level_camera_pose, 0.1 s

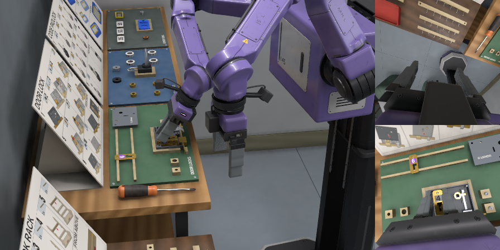R -87 955 1545, -54 84 -5, -11 0 99, 25. L 75 750 1115, 0 100 0, -27 0 96, 94. Base. Camera 993, -1 51 86, 100 1 0
R478739636446584495489500599025 L519688529500600500473500596094 B500500500

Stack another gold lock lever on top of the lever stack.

R478740636446584495489500599000
